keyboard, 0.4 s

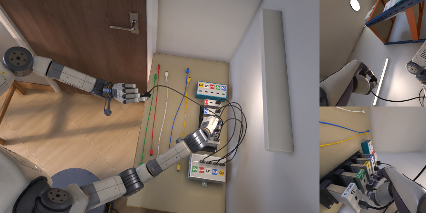R 309 1070 357, 70 72 -3, 6 -2 100, 20, tips 15 30 124, 24 64 125, 6 65 125, -10 40 65, -21 40 58. L -21 852 414, 100 -4 1, 3 79 62, 0, tips 15 -41 124, 16 -60 125, 7 -45 63, -10 -43 56, -22 -42 51. Base. Camera 2000, 4 91 40, 100 -4 0

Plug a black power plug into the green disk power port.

R> a8 r2 z2 thumb 0 2 1 index -1 -1 0 middle 0 0 1 little 0 -1 2
